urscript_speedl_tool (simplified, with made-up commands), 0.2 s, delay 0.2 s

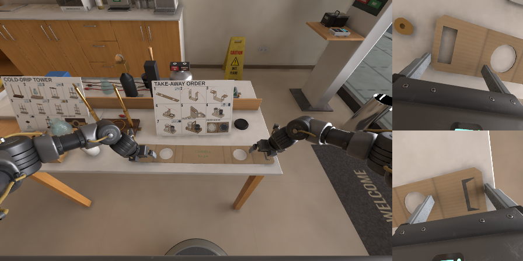R 340 710 457, -4 95 31, 100 5 -2, 110. L -268 709 427, 5 95 31, 100 -5 -1, 110. Base. Head 0 50. Camera 735, 0 77 64, 100 0 0

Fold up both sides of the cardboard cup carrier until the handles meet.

right: speedl(in_tool([-0.016, 0.015, 0.036, 0.00, 0.00, 0.00]), a=5)
right: rq_move(0)
left: speedl(in_tool([-0.012, -0.011, 0.034, 0.00, 0.00, 0.00]), a=5)
left: rq_move(0)
set_base([0.000, 0.000, 0.00])
set_head([0.00, 0.00])
